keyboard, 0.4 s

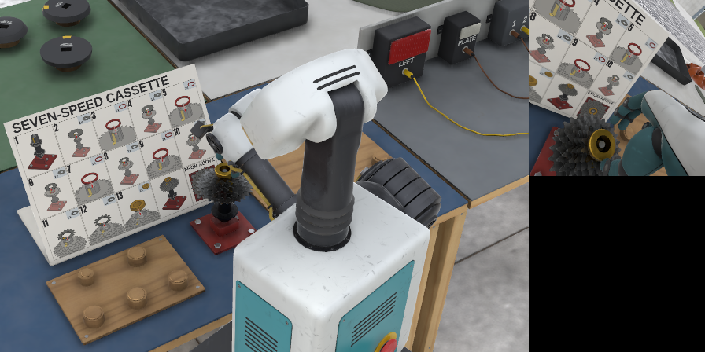R -37 1129 1365, 0 100 1, -36 -1 93, 46, tips 12 15 125, 24 76 126, 6 76 125, -10 40 66, -21 39 59. Base. Camera 1296, 2 65 76, 100 -3 0

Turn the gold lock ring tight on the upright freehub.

> d10 s20 x4
